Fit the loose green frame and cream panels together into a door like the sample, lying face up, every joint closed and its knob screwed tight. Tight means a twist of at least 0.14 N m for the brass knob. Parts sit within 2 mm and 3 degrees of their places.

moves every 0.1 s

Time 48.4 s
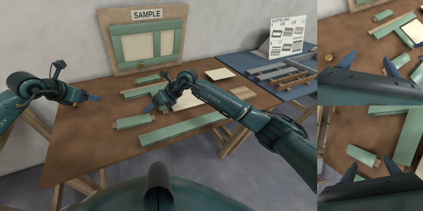C545 R492606350439579510556534576078e583578298 L432591354530571564590501457080e383582258 E500545

R482501495508483501500
R482501495508483501500
R482501495508483502500
R482500495508483502500
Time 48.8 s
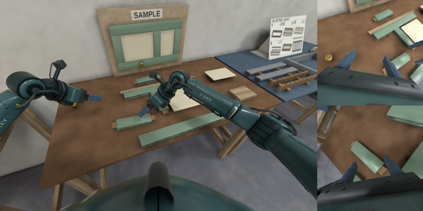C545 R484606348436577503534524591078e577578300 L432591354530571564590501457080e383582258 E500545

R483500495507483503504
R482500495507483504500
R482501495507483504504
R482501495507483505500
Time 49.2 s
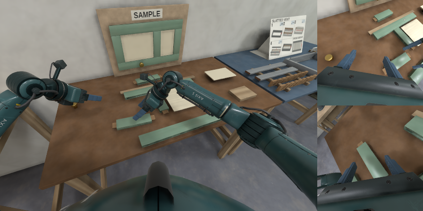C545 R476606346433574495509515598083e570578301 L432591354530571564590501457080e383582258 E500545

R482501495507483505500
R482501494506484505500
R483502494505484505500
R487508495504487505500
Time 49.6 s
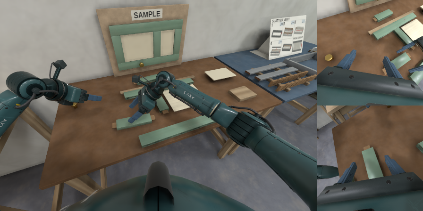C545 R469607344430570484484506598083e563578302 L432591354530571564590501457080e383582258 E500545

R490512497503490504500
R494510498502495502500
hold
hold
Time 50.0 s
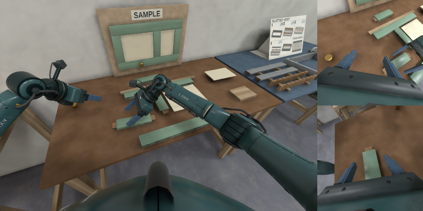C545 R466611343429568480474502597083e559579301 L432591354530571564590501457080e383582258 E500545

R501500500500500500500
hold
hold
R500507500500500500489
R500514499500500500481
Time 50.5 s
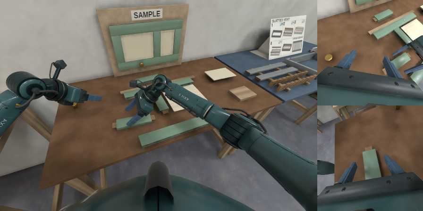C545 R466611343429568480474502597077e559579301 L432591354530571564590501457080e383582258 E500545

R500515499
R500512499
R500507500
hold
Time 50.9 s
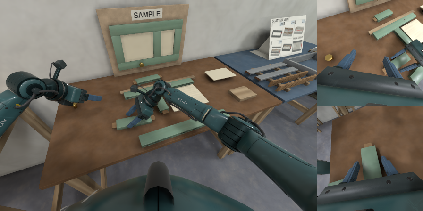C545 R466617342429568479474503597064e558581300 L432591354530571564590501457080e383582258 E500545

hold
R500500500500500500475
hold
hold
